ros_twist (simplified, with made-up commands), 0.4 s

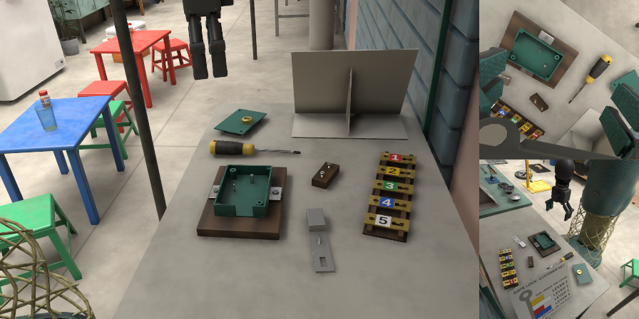R 636 -16 1053, 0 0 -100, -2 100 0, 112. Camera 638 -699 1276, 4 85 -52, 99 -10 -8

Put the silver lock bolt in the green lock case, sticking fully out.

twist: {linear: {x: 0.102, y: -0.139, z: -0.108}, angular: {x: 0.01, y: 0.00, z: 0.99}}
gripper: {position: 0.082}
